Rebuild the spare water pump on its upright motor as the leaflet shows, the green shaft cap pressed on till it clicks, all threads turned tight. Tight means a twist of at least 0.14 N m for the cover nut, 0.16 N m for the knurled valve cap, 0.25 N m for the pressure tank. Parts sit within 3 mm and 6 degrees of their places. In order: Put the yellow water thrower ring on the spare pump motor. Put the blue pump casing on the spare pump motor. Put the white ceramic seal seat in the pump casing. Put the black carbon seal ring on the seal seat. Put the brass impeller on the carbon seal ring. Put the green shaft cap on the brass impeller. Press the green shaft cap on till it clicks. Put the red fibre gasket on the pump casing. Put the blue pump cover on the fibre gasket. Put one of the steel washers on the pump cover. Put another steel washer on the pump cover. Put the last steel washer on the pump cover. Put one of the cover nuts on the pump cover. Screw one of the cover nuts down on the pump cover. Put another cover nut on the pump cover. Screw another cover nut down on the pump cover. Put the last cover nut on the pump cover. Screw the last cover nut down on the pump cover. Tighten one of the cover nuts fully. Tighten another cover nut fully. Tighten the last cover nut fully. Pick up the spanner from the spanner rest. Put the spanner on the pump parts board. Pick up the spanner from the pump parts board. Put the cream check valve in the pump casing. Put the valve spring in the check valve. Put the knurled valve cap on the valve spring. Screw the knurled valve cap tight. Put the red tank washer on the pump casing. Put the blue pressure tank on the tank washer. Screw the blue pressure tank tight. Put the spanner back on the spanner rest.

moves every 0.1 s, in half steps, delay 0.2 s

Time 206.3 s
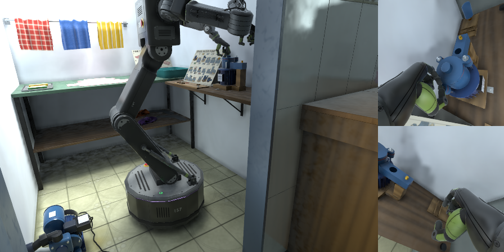C518 R579498582500600500587500550023t517521606i517573607m506544574r490540566l479539560e550475498 L560514666500600500409500542002t518465605i519441607m507455564r490459557l478459551e472445709

Lr500499499
hold
Lt500494498i500505498
L500502503500502500500t500498499i500502499
Lt500501500i500499500r500501500
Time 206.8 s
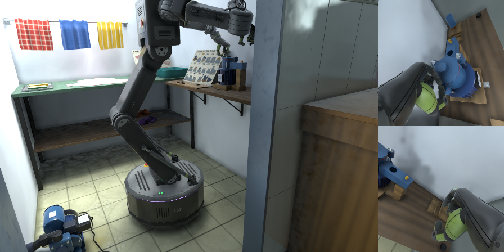C518 R579498582500600500587500550023t517521606i517573607m506544574r490540566l479539560e550475498 L560514666501600500415501553002t518465605i519441607m506455563r490457556l478458551e472447709

L500502503499482501500t500503500i500497500
L497500503499456501500t500504500i500496500e496492501
L496498498500440500500e494500503
L495498497500436500500i500498500m500501503r500501502l500501501e503514500
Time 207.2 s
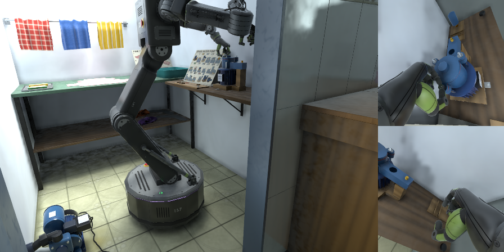C518 R580498583500600500587500550023t517521606i517573607m506544574r490540566l479539560e550475498 L560515667500600500409500541006t519468605i519439607m506455563r490458556l478458551e472446709

L496498498500430500500t499501501i499498501m500501507r500501503l501503503
L499496501501424499500m500502507r500501507l501502505
L499498499501418499500m500501507l500501503
L499496496500404500500m500500505l500500502e561504469
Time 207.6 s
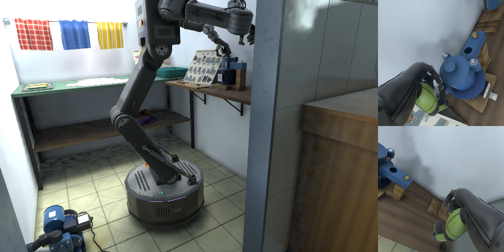C518 R579498582500600500587500550023t517521606i517573607m506544574r490540566l479539560e550474498 L559515667500600500400500492009t518470606i518436608m506457568r490460559l479461554e473448709

L497496497500390500500m500499504r500500502l500500502
L497496497501384501500r500500502e590502441
Re501502501 L496498496501382501500t500495500i501505500r500500503l501500504
L496498496501380501500
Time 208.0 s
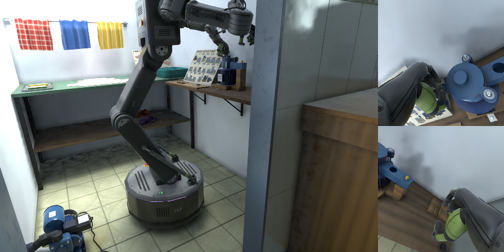C518 R580498582500600500587500550023t517521606i517573607m506544574r490540566l479539560e550475498 L559514667500600499434500425009t518470606i518436608m506457574r490460564l478461557e487449701

L497492497501388501500i500505500e570514434
Re499498499 L495502497500428503500t500501499i500501499e545512454
L496498498501478501500t500499499i500502498m500500499r500500499l500500499
L496500501501542501500t501497498i501505497m500500497r500500497l500500497
